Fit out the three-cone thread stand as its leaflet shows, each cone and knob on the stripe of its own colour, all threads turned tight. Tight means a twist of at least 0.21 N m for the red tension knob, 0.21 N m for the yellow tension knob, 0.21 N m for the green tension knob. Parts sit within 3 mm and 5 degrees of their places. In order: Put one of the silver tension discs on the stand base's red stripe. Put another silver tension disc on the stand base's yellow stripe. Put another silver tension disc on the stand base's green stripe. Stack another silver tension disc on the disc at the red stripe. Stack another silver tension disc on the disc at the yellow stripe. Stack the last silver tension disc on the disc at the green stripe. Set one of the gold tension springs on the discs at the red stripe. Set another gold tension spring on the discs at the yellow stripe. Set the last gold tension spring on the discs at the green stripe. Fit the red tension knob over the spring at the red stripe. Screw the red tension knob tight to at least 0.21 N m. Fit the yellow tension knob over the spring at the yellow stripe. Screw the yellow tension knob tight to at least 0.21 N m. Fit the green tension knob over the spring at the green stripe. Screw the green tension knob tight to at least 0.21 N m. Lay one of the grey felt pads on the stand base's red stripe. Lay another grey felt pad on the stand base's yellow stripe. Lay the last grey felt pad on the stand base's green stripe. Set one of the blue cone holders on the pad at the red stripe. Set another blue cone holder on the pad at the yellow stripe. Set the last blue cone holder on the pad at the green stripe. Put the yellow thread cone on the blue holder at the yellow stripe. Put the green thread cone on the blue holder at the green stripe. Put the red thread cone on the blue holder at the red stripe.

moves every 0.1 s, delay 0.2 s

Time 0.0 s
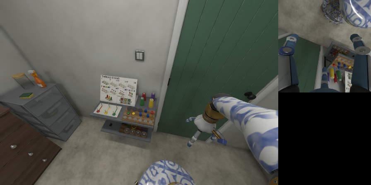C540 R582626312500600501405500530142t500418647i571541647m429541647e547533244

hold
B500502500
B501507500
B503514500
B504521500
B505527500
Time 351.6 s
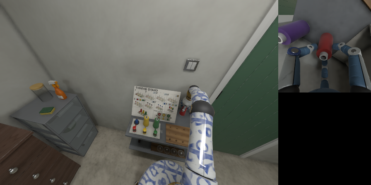C540 R612672397507599512401506513045t500470646i527516647m473516646e576587319

Rt500499500i496498500m504498500
Rt500499500i501500500m504498500
Ri501500500m504498500
Rt500503499i497498499m502499499
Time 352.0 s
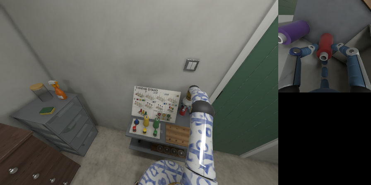C540 R612672397507599512401506513040t500471647i524514647m477514647e576587319

Rt500507498i490495497m507496497
R500500500t500511497i486492495m511493495
R500499500t500508498i489494496m509495496
R500494500
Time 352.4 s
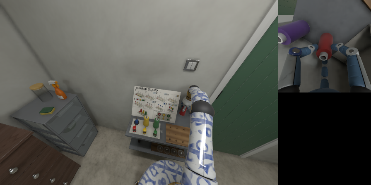C540 R612672397507599512401506513037t500472646i523514647m478513646e576587319

R500488498
R497481490e492479493
R492476479500501500500
R486475467500502500500t500509497i489493496m510494496
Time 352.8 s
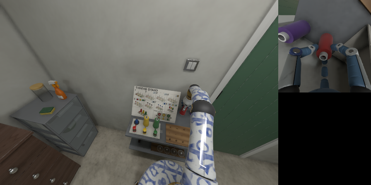C540 R612668395508599512401506513037t500473647i523514647m478512646e574582317

R482477459500503500500t500510496i488493495m511494495
R478480456499504500500t500511496i486492494m513493494
R474482456499504500500
R469484459499504500500
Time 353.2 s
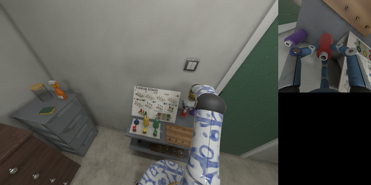C540 R605658380508599512402506518036t500473646i523514647m479513646e567562306

R465485462499503501500
R461487466499503501500
R457489471499504500500
R454490476499504500500
